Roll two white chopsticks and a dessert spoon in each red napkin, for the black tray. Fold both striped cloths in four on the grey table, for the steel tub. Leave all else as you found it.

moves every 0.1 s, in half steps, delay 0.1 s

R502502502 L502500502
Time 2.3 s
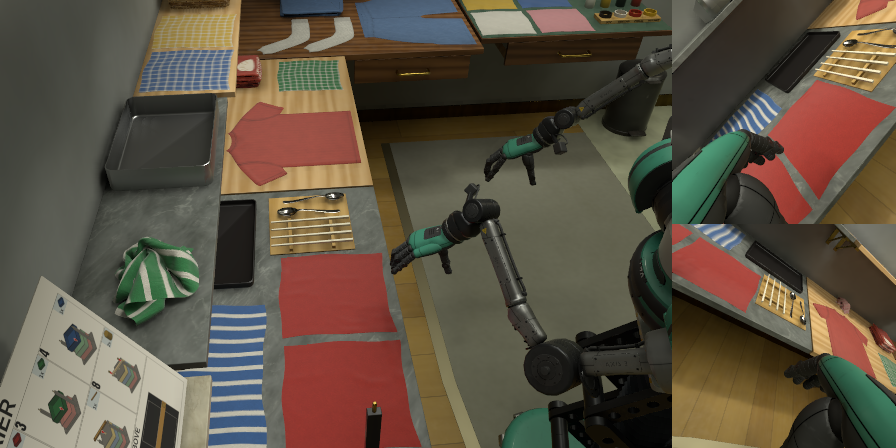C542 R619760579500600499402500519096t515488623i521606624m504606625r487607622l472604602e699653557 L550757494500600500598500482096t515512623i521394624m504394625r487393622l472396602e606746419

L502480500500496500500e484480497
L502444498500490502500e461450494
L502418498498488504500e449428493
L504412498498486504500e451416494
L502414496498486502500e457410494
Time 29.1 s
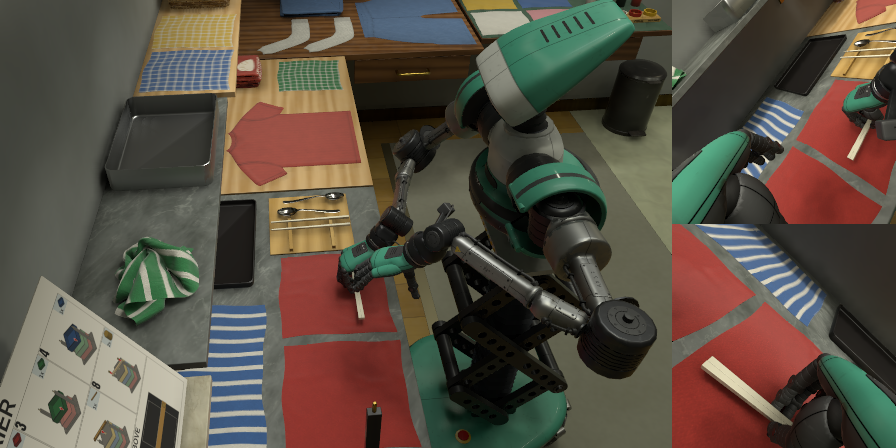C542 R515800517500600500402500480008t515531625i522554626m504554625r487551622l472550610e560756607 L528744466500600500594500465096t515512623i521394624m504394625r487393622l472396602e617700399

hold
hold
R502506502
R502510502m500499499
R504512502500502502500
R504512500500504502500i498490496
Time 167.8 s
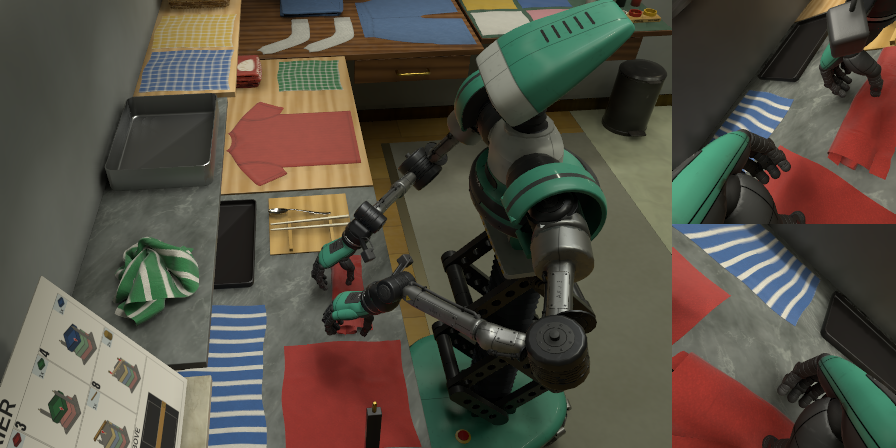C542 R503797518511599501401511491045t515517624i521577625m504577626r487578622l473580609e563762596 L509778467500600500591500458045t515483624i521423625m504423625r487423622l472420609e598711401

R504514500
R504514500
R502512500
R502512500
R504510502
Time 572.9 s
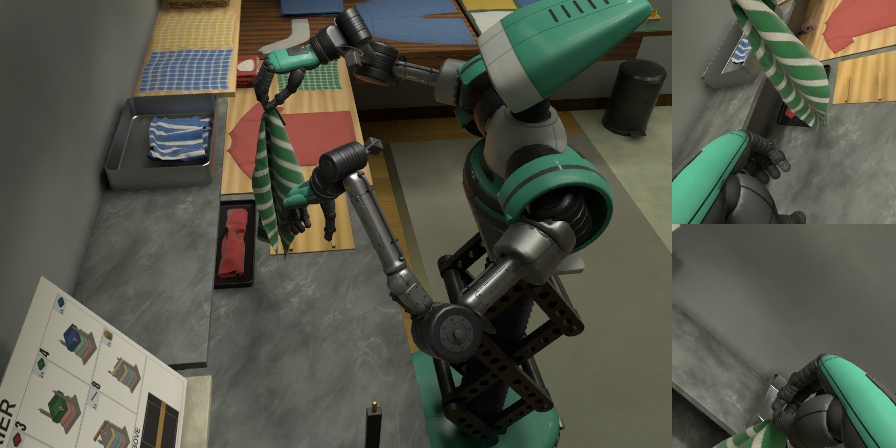C542 R470668520459591489412458477000t515544622i521555625m504555625r488551622l472553609e530684599 L492705468508599493576489436045t515483624i521423625m504423625r487423622l472421610e553709411

hold
L498516504510494497500t500499500l500501499e502500498
L493530507517486492500r500501500e509504491
L489538507521482490500t500495500i500502500m500501500e510514497
L489538509523484490500t500498500m500502500r500502500l500501500
L489538509523484492500t500496500r500501500
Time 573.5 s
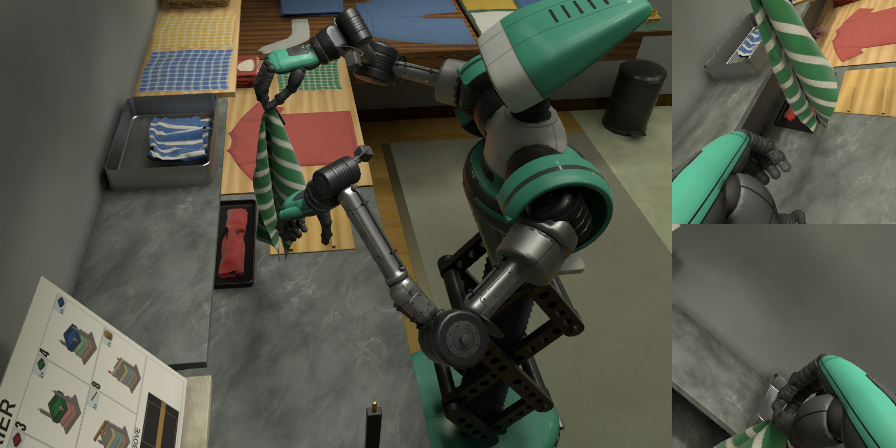C542 R470668520459591489412458477000t515544622i521555625m504555625r488551622l472553609e530684599 L490711470514599506581492442042t515481624i521424625m504424625r487424622l472422609e556711408

L489538509521484492500t500501500i500501500r500501500l500502500
L489536507521482492500r500501500
L489536509523482490500t500501500
L489538509523484492500i500501500m500501500r500501500
L491538509521484492500t500498500i500502500m500502500r500502500l500501500
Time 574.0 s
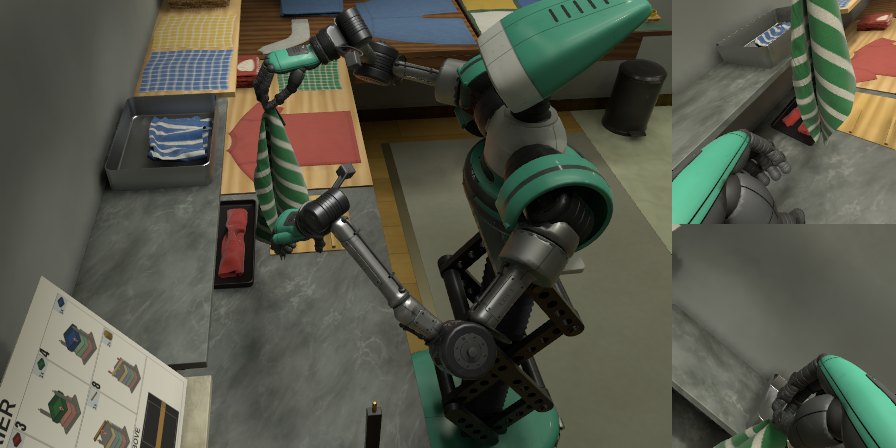C542 R470668520459591489412458477000t515544622i521555625m504555625r488551622l472553609e530684599 L486720474520594529589496454040t515481624i521426625m504425625r487425622l472424609e560719409

L491538509521484492500t500495500m500501500r500501500
L489538509521484490500t500498500m500502500r500502500l500502500
L489538509521484490500t500496499i500502500r500501500
L491538509521482492500t500501500i500501500
L491538509523482492500r500501500
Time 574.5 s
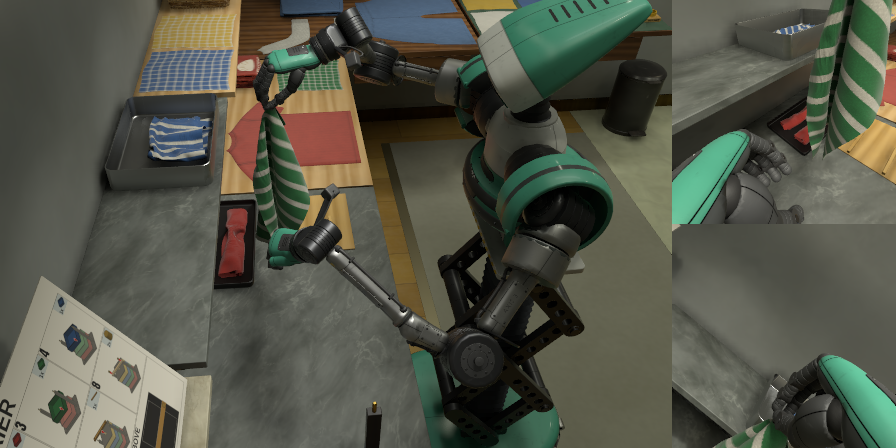C542 R470668520459591489412458477000t515544622i521555625m504555625r488551622l472553609e530684599 L482730477522584549594496466033t515477624i521428625m504428625r488427622l472425609e565726410

L491538509523484492500t500501500
L491536513524484496500
L489532515524484500500
L490530517524484502500
L490532519524482500500
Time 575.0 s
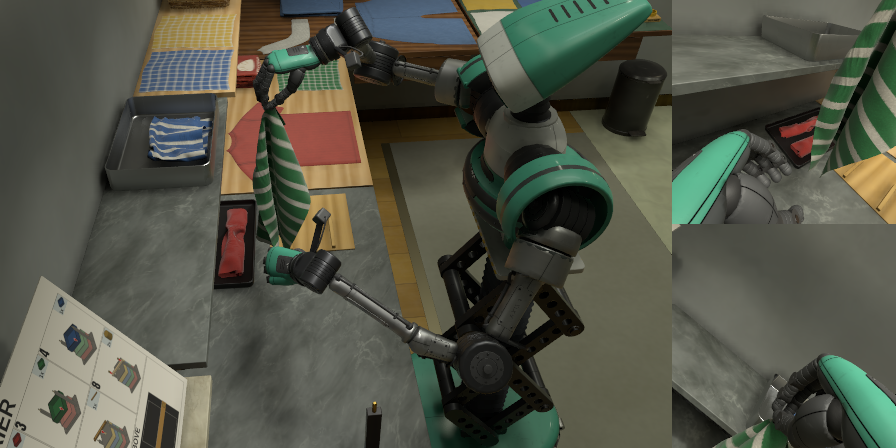C542 R470668520459591489412458477000t515544622i521555625m504555625r488551622l472553609e530684599 L478740481515569571598498481034t515477624i521429625m504428625r488428621l472426609e573736414

L490532517524482500500
L490532517524484502500
L490532519524484502500
L490532519524482502500
L490532519524482502500
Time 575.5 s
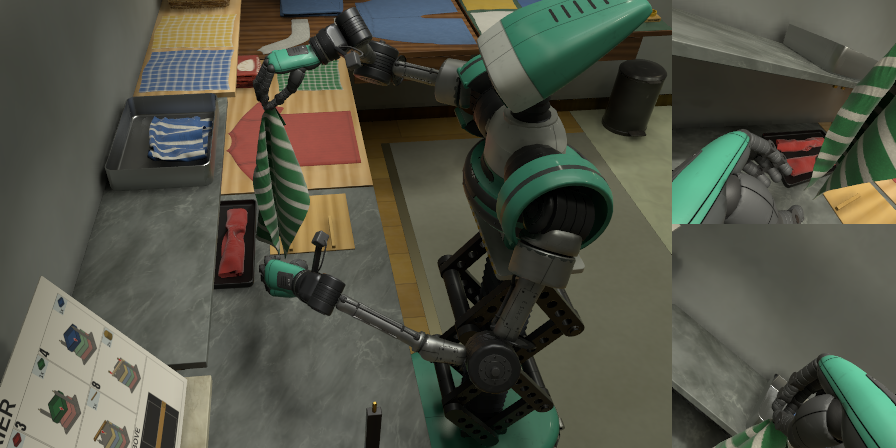C542 R470668520459591489412458477000t515544622i521555625m504555625r488551622l472553609e530684599 L474747486504553585600501495034t515477624i521429625m504428625r488428621l472426609e578743420

L492532519524484500500
L492530519524484500500
L490532519524482502500
L488532519524482502500
L490530517522484502500
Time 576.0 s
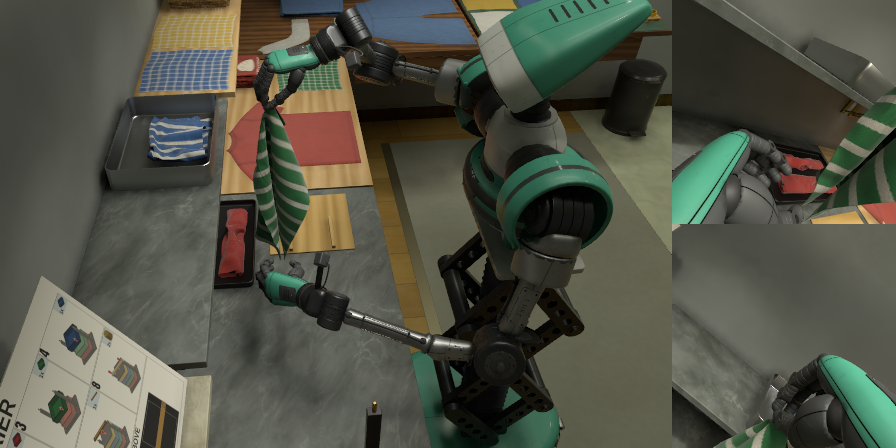C542 R470668520459591489412458477000t515544622i521555625m504555625r488551622l472553609e530684599 L470755491490533594599501510034t515477624i521429625m504428625r488428621l472426609e585750429

L495518512514490501500
hold
L504500500
L504500498500500500500
L504500500
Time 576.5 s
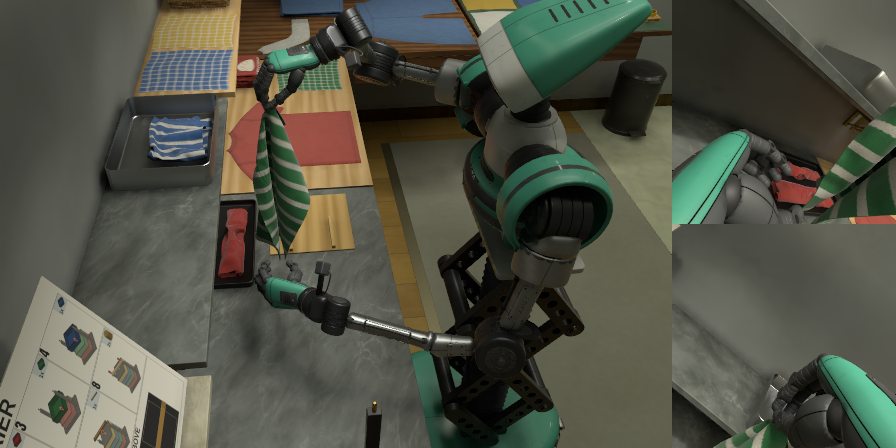C542 R470668520459591489412458477000t515544622i521555625m504555625r488551622l472553609e530684599 L469758493484524596599500516034t515477624i521429625m504428625r488428621l472426609e587753435

hold
hold
L504498502
hold
L502498502
L502500502
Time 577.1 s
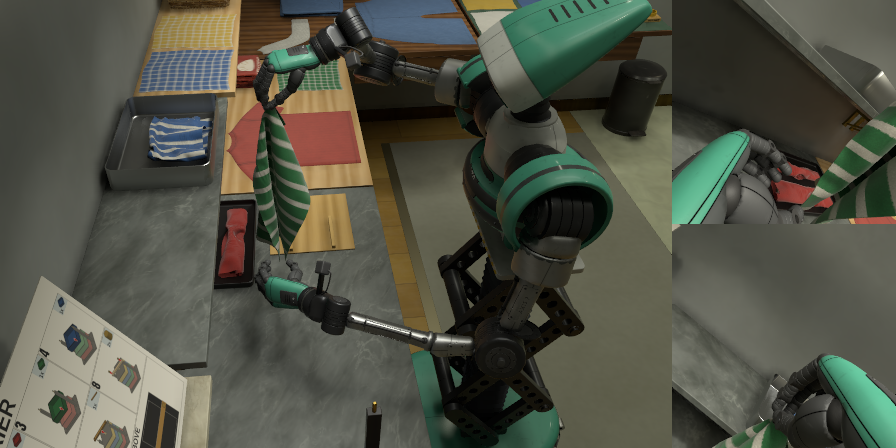C542 R470668520459591489412458477000t515544622i521555625m504555625r488551622l472553609e530684599 L469757494484524596599500516034t515477624i521429625m504428625r488428621l472426609e587753435

hold
hold
L503502512
L502506522
L501506528
L501506528
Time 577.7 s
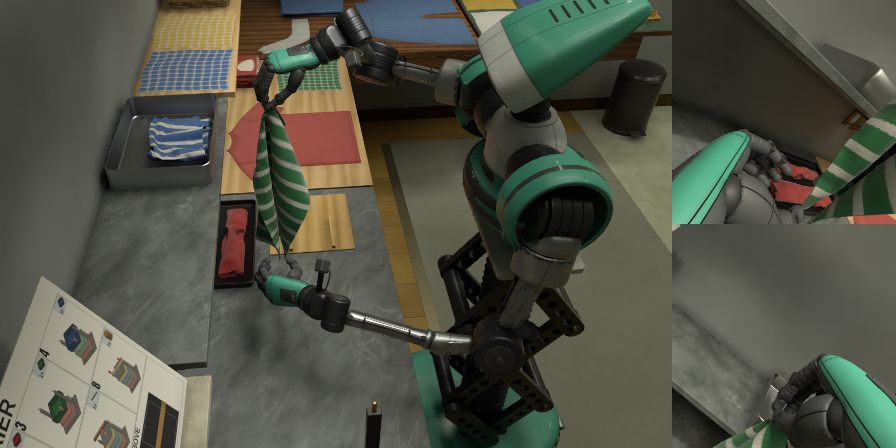C542 R470668520459591489412458477000t515544622i521555625m504555625r488551622l472553609e530684599 L468758496485524596599500516034t515477624i521429625m504428625r488428621l472426609e586753436

L500506526
L502506524
L503502516
L503500506
hold
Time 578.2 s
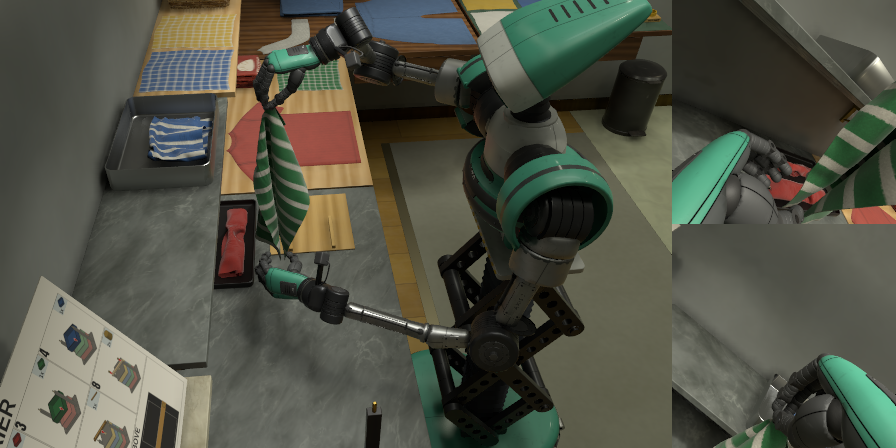C542 R470668520459591489412458477000t515544622i521555625m504555625r488551622l472553609e530684599 L468759503485525596599500516034t515477624i521429625m504428625r488428621l472426609e585753440

hold
L504500500
hold
hold
L504502498
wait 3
L503502508t500499500i500501500l500501500
L501504514t500494499i500503499m500502499r500501500l500502500
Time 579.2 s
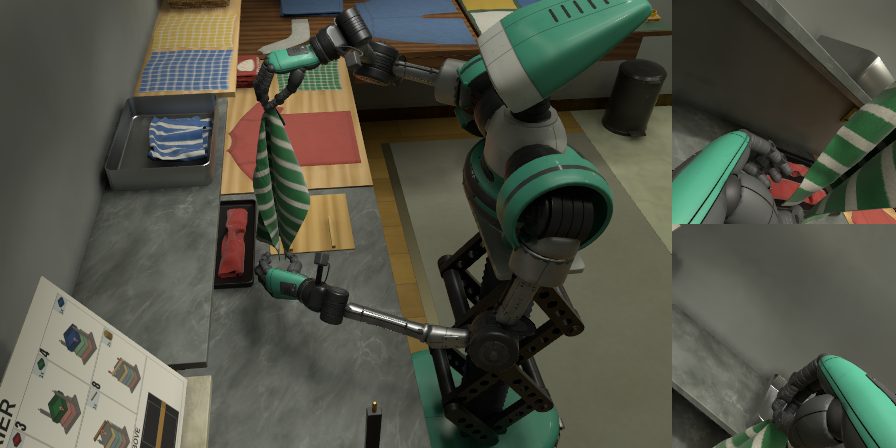C542 R470668520459591489412458477000t515544622i521555625m504555625r488551622l472553609e530684599 L468759502485525596599500516034t515477624i521429625m504428625r488428621l472426609e585753440

L502504518t500499500i500501500m500501500e475494508
L502504518t500495500i500503500m500502500r500502500l500502500e474492502
L501506516t500502501i500498501m500499501e472490501
L501508516t500496500i500502500m500501500r500502500l500502500e474492502
L501506516t500501500i500501500m500502500e475494508
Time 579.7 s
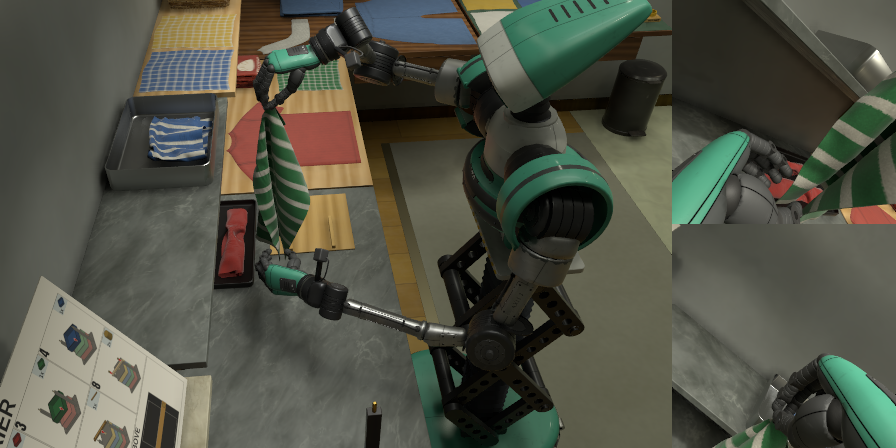C542 R470668520459591489412458477000t515544622i521555625m504555625r488551622l472553609e530684599 L467761506485524596599500516028t515473624i521431625m504430625r488430621l472428609e583753440

L503504516t500497500i500502500m500501500e477494514
L503502510t500502500m500502500e479494512
hold
hold
hold
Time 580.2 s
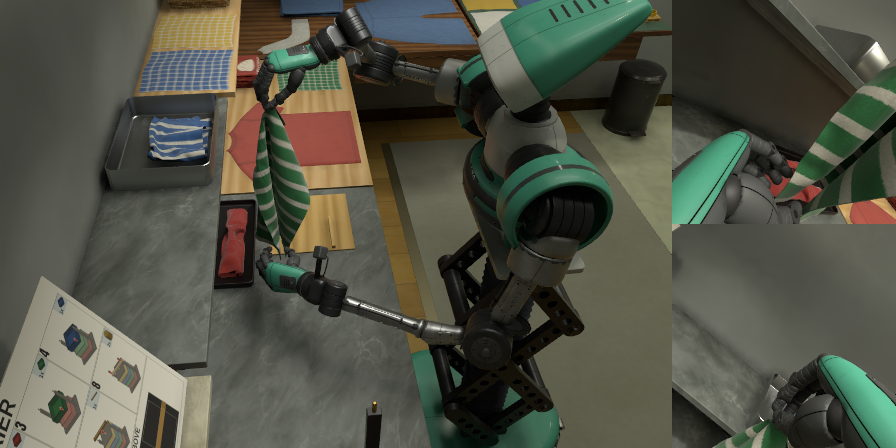C542 R470668520459591489412458477000t515544622i521555625m504555625r488551622l472553609e530684599 L467762509485525596599500516027t515474624i521432625m504432625r488431621l472429609e582753440

hold
hold
hold
hold
hold
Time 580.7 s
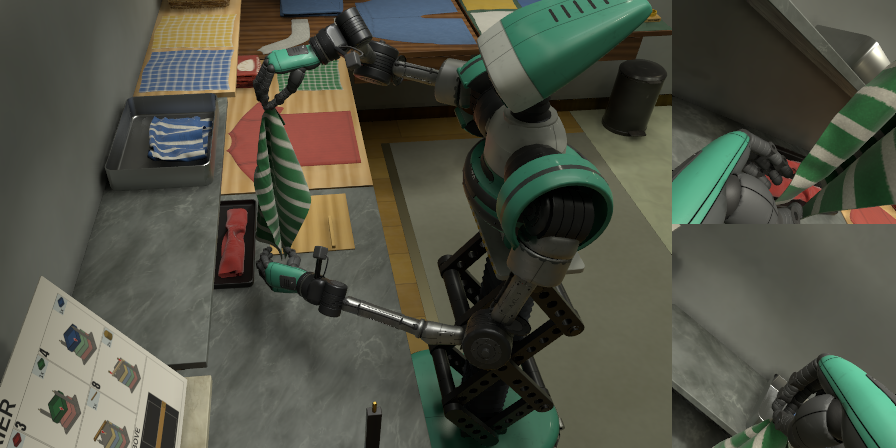C542 R470668520459591489412458477000t515544622i521555625m504555625r488551622l472553609e530684599 L467762509485525596599500516028t515475624i521432625m504432625r488431621l472429609e582753440

hold
hold
hold
L504500502i500501500r500502500l500502500
Lt500495499i500503499m500501499r500505500l500505500
L504502504t500499500i500502500m500502500r500502500l500502500
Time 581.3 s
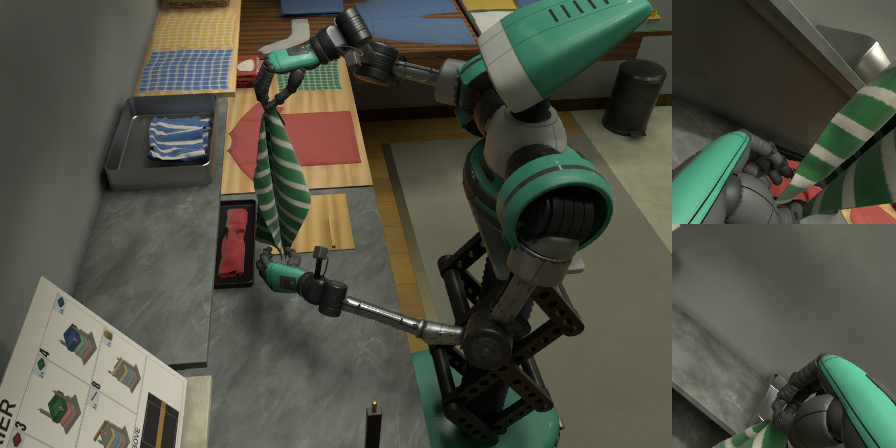C542 R470668520459591489412458477000t515544622i521555625m504555625r488551622l472553609e530684599 L467762509485525596599500516027t515475624i521432625m504432625r488432621l472430609e582753440

Lt500496500i500504500m500505500r500505500l500505500
L502502504m500504501r500504500
Li500505500m500505500e476492500
L504500502t500497500i500503500
Lt500501500i500501500m500501500r500502500l500502500
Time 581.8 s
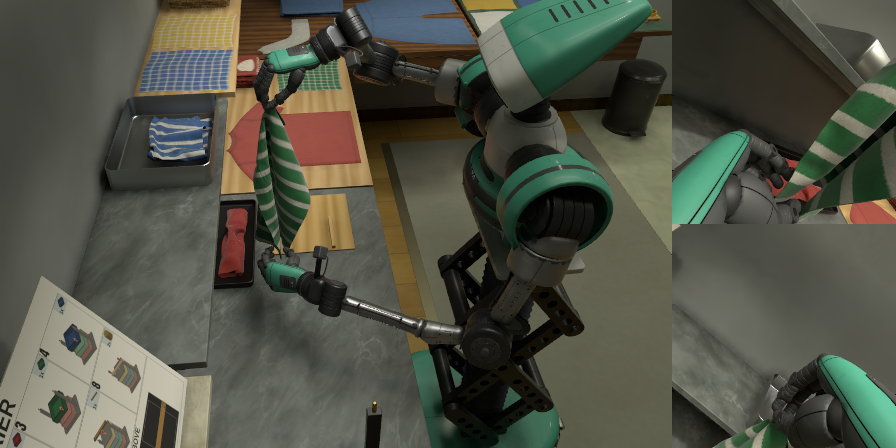C542 R470668520459591489412458477000t515544622i521555625m504555625r488551622l472553609e530684599 L467762510485525596599500516018t515470624i521437625m504437625r488438621l472436609e582752440

Lt500495499i500502499m500501499r500505500l500505500
Lt500499500i500501500m500501500r500499500l501500500
Lt500498500i500501500r500502500l501502500
Lt500495499i500503500m500502500r500502500l500503500
Lt501489497i500506498m500503499r500505500
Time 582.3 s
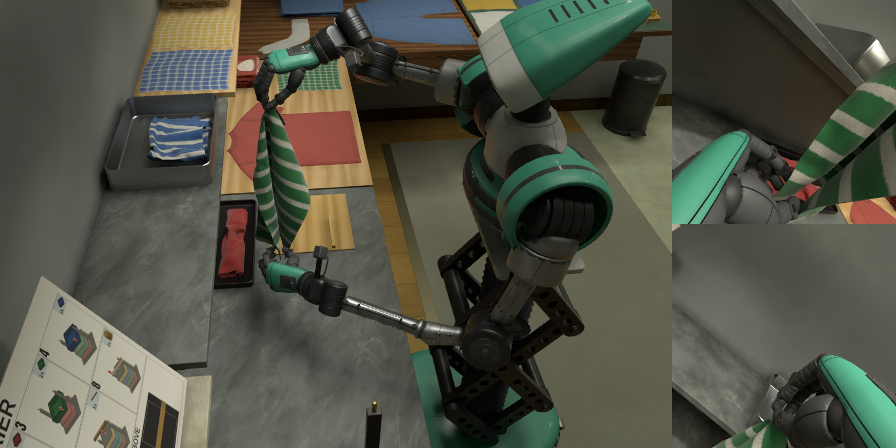C542 R470668520459591489412458477000t515544622i521555625m504555625r488551622l472553609e530684599 L467762510485525596599500516012t515467624i521440625m504440625r488442622l473440609e582752439

Lt500500501i501500500m501500500r500499500l500499500
Li500497501m500498501r500496500l500495500
Lm500498501r500495500
hold
Li500499500
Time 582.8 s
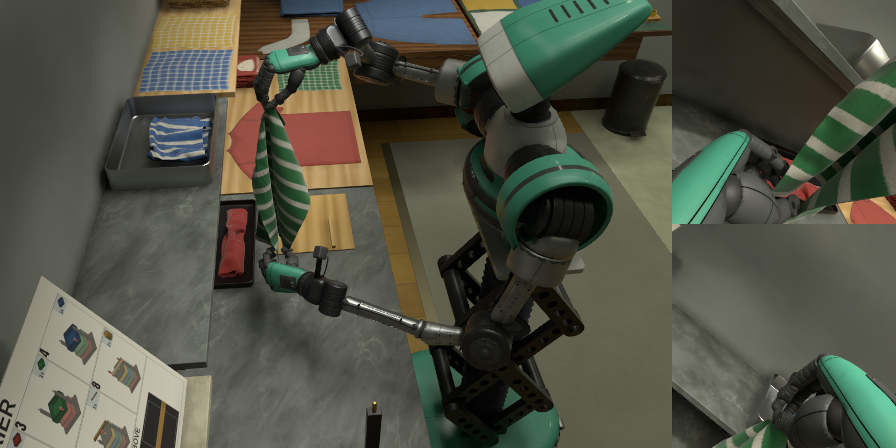C542 R470668520459591489412458477000t515544622i521555625m504555625r488551622l472553609e530684599 L467762510485525596599500516012t515466625i521440626m504439625r488439622l472437609e582752439

hold
Lt500494500i500505500m500505500r500505500l500504500
hold
Lt500494500i500506500m500505500r500505500l501505500
Lt500494500i500506500m500506500r500505500l501505500
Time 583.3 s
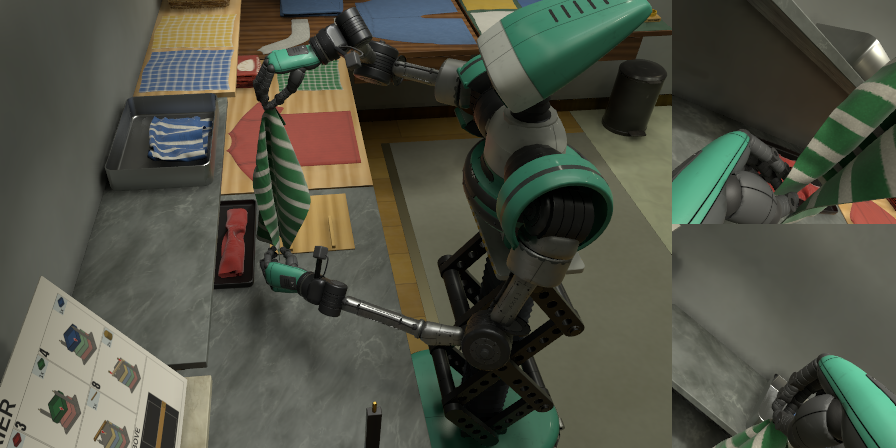C542 R470668520459591489412458477000t515544622i521555625m504555625r488551622l472553609e530684599 L467762510485525596599500516003t515462625i521444626m504443626r488443622l472440609e582752439

Lt500495500i500506500m500505500r500505500l500505500
Lt500494500i500507499m500506500r500505500l500504500
Lt500493499i500507498m500506499r500505500l500505500
Lt500494498m500502499r500505500l500506500
Lt501487496i499509497m500503498
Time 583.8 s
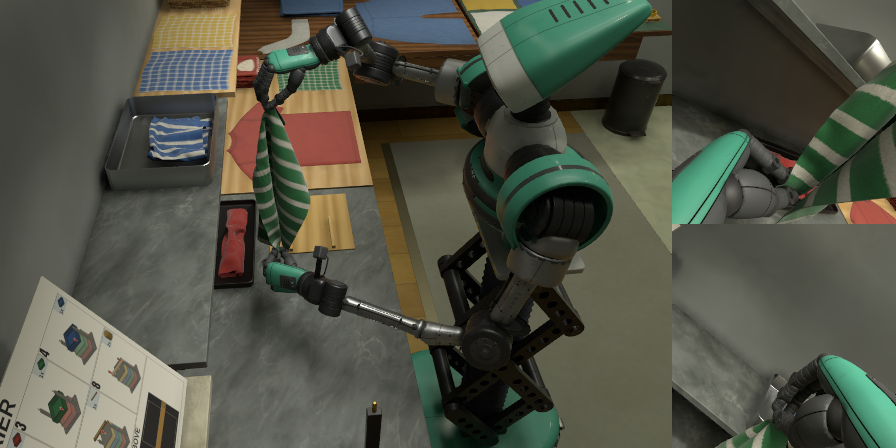C542 R470668520459591489412458477000t515544622i521555625m504555625r488551622l472553609e530684599 L467762510485525596599500516000t515460626i522447626m504450626r487450622l472447609e582752439

Lt501480493i498513495m501506497
Lt501479493i498514495
hold
hold
hold
hold
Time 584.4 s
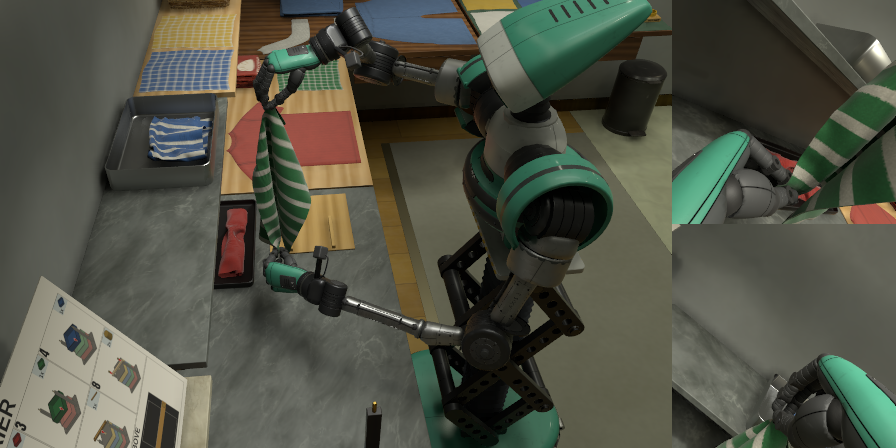C542 R470668520459591489412458477000t515544622i521555625m504555625r488551622l472553609e530684599 L467762510485525596599500516000t515459626i521448626m504451626r487453622l472451609e582752439

hold
hold
hold
hold
R505504508 L509488485494500501500
R507508513502500498500 L513478471486500501500
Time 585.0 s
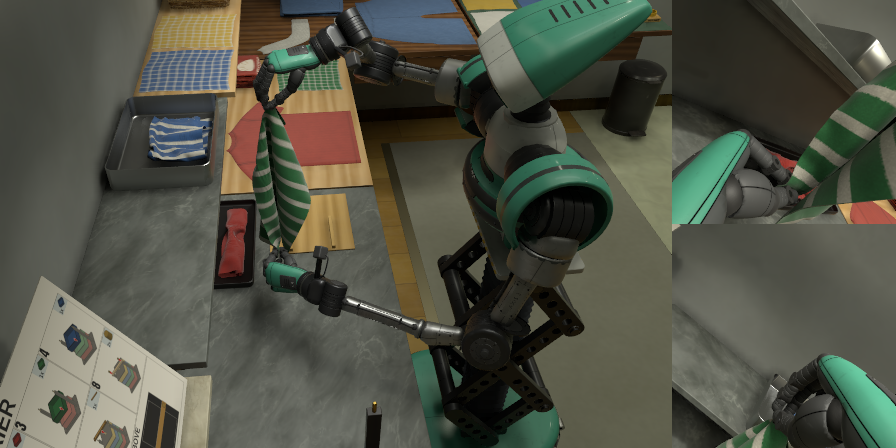C542 R470668520459591489412458477000t515544622i521555625m504555625r488551622l472553609e530684599 L467762510485525596599500516000t515459626i521448626m504451626r487453622l472451609e582752439

R508510517502500496500 L515474463482500502500
R508510517 L515474465482502500500
R508510517500500496500 L515474465482502500500
R508510517 L515472465482502502500
R508510517502500496500 L515474465482502502500
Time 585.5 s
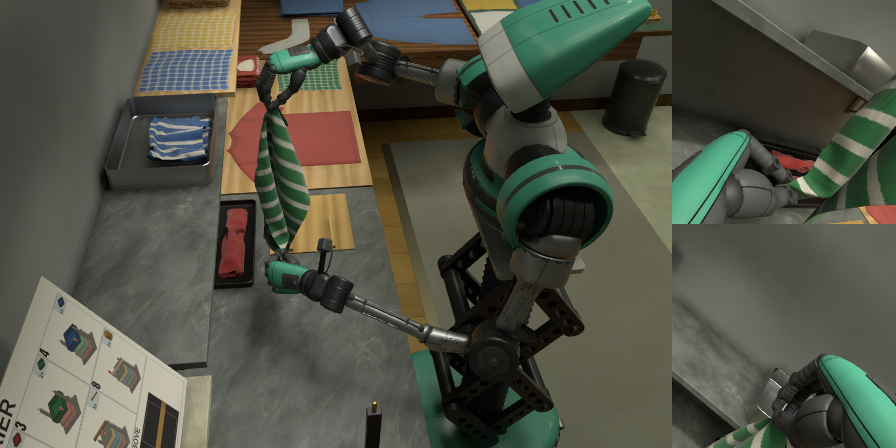C542 R471670524462592490411460477000t515544622i521555625m504555625r488551622l472553609e532685602 L469756501485538591599503515000t515459626i521448626m504451626r487453622l472451609e584751431

R508510517 L515476465482502502500
R508510517502502496500 L515478466482502502500
R509512515 L515478466482502502500
R507512515500500496500 L515480466482500500500
R507512515 L515482466482500500500
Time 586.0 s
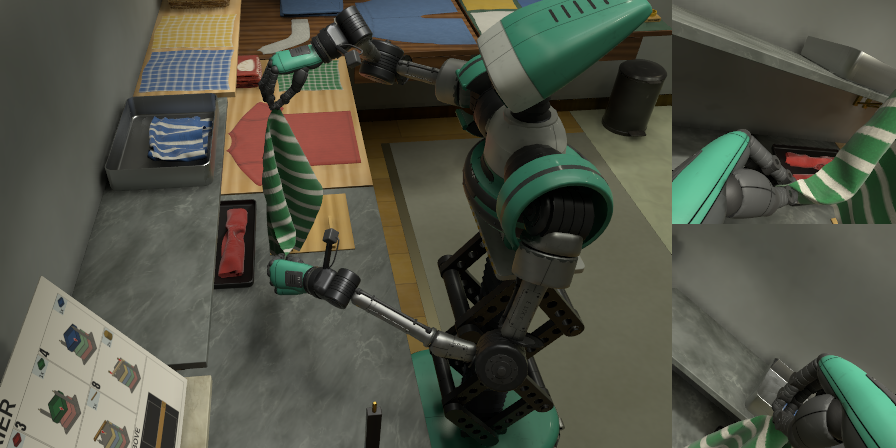C542 R472673528465593491410464477000t515544622i521555625m504555625r488551622l472553609e534687606 L472750491485553584599507513000t515459626i521448626m504451625r487453622l472451609e584747423

R507512515502500496500 L513482467482502502500
R509512515 L513480467482502502500
R507512515502500496500 L513480467482502502500
R507514513 L515480466482502502500
R507520513502502496500 L515478466480502502500
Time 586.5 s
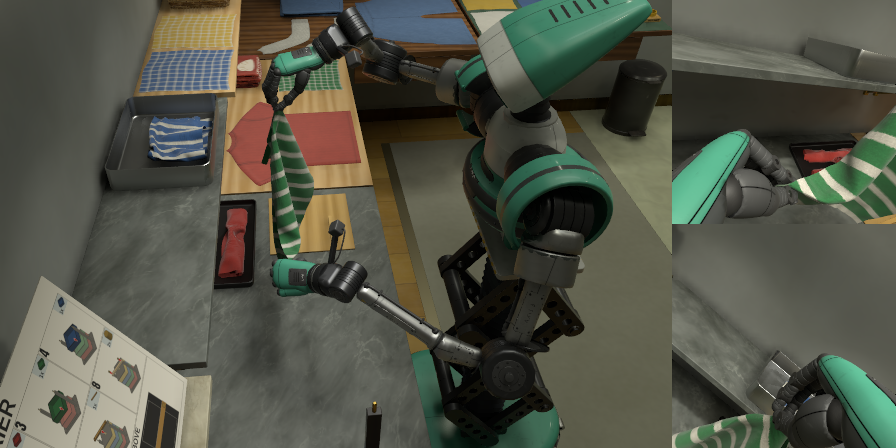C542 R473676532468594492409467477000t515544622i521555625m504555625r488551622l472553609e537688609 L475745481485566574599509511000t515459626i521448626m504451625r487453622l472451609e585743415

R509528513502502496500 L517476464478500500500
R511534513500500496500 L517474462476500500500
R511534513500500496500 L517474462476502502500
R509534513502500496500 L517476464476502502500
R509534511502500496500 L517476464476502500500
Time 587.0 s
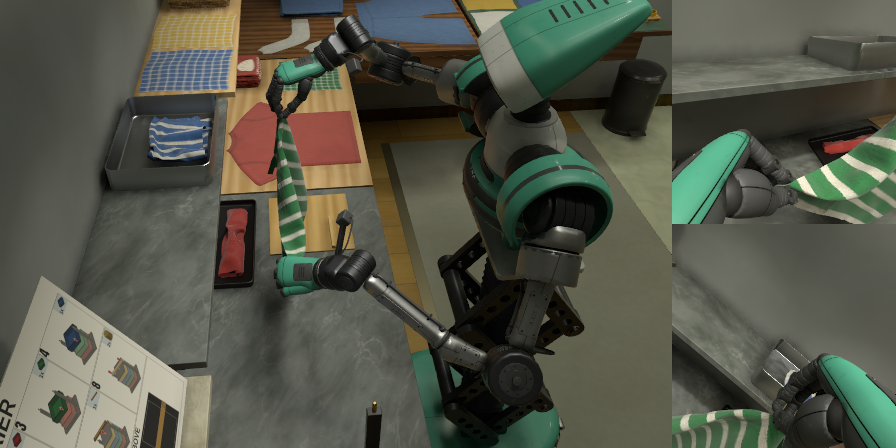C542 R475684536471596493407471477000t515544622i521555625m504555625r488551622l472553609e541692614 L479738470485580558599513508000t515459626i521448626m504452625r487453622l472451609e584735406

R511540509502500496500 L517476466476502500500
R511546505501500494500 L517476468476502500500
R510548503e506514503 L518476472476502502500
R510548503502500496500 L516478472476500502500
R511550505502502496500 L516478472476500502500
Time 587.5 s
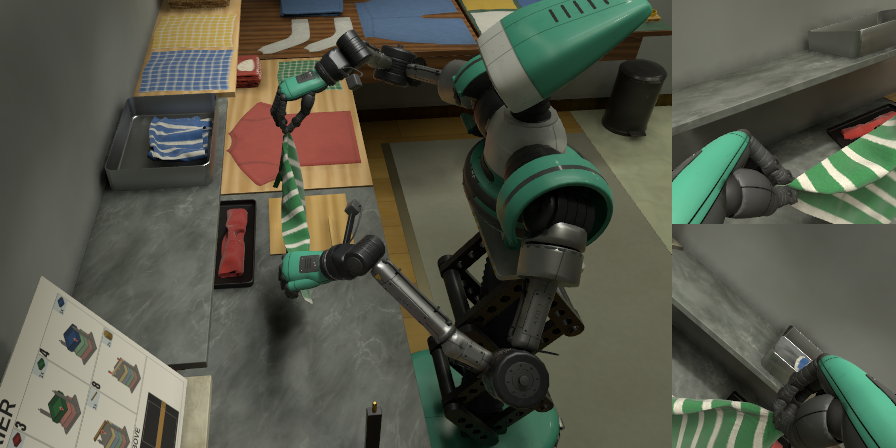C542 R477694538475597494406475477000t515544622i521555625m504555625r488551622l472553609e544695617 L482732462485590541599515504000t515459626i521448626m504452625r487453622l472451609e583729401

R510548503502502496500 L516478472476502500500
R508546501500500496500 L514482479478502500500
R508544499500500496500 L512484483480500502500
R510544497502500496500 L513486485482500502500
R510544497 L514484483482502500500
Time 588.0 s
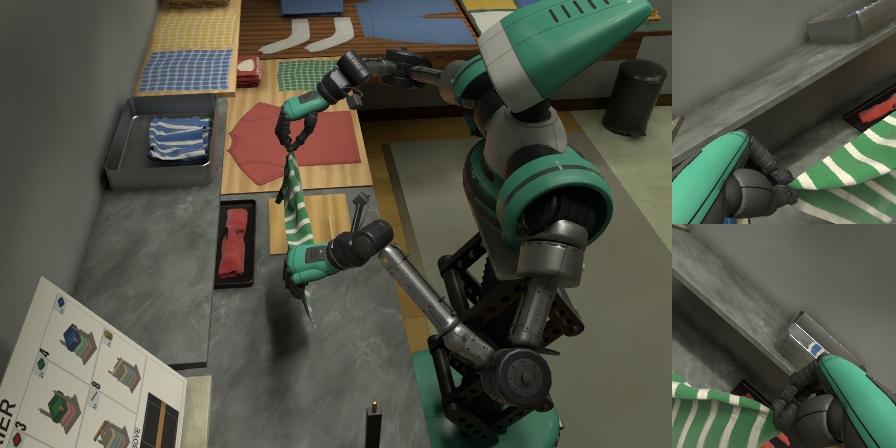C542 R478708538479598495405479478000t515544622i521555625m504555625r488551622l472553609e548699619 L485726454483597520599517500000t515458626i521448626m504452625r487453622l472451609e581722397

R508544497500500498500 L512486483482502500500
R508542499500500496500 L513486485482502502500
R510542499502500496500 L513486485482500502500
R508540499502502498500 L513486485484500501500
R506526497 L509490489
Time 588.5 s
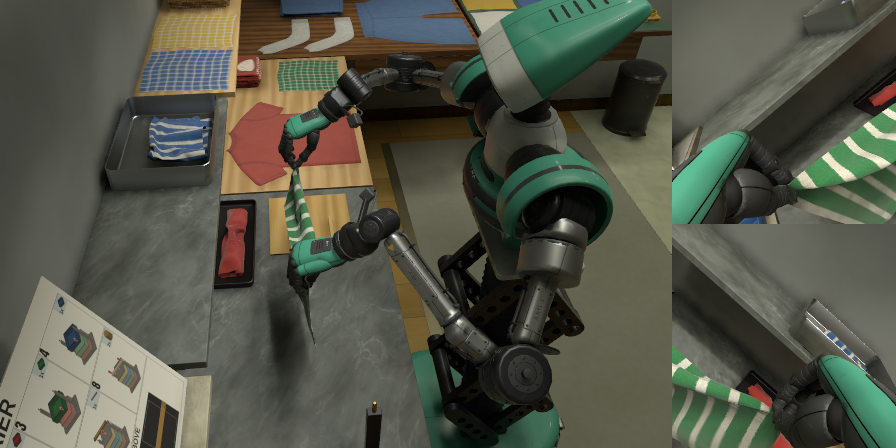C542 R480719538482598496404482477000t515544622i521555625m504555625r488551622l472553609e550703620 L488722450483599504598517496000t515458626i521448626m504452625r487453622l472451609e580718395

R504510500
L504502498500500500500
L504502500
hold
R504500500
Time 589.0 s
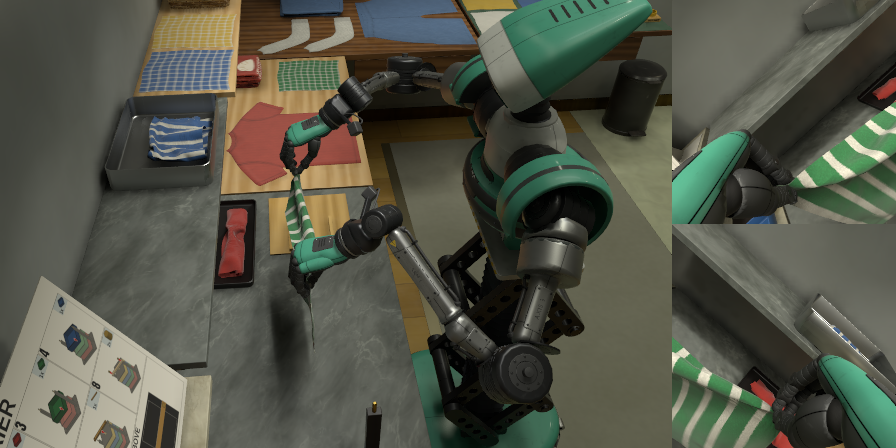C542 R480722537483598496404482478000t515544622i521555624m504555625r488551622l472553609e550703620 L488721449483599501598517495000t515458626i521448626m504452625r487453622l472451609e580718395

hold
hold
hold
hold
hold
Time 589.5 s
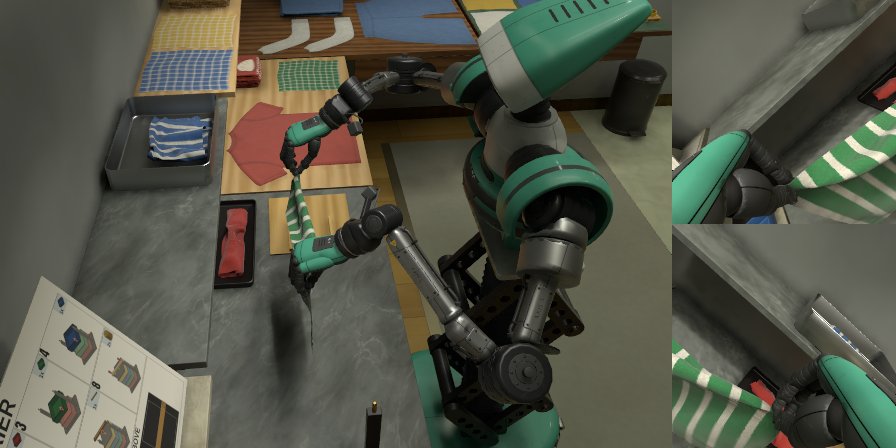C542 R480722537483598496404482478000t515544622i521555624m504555625r488551622l472553609e550703620 L488721449483599501598517495000t515458626i521448626m504452625r487453622l472451609e580718395

hold
hold
hold
hold
hold
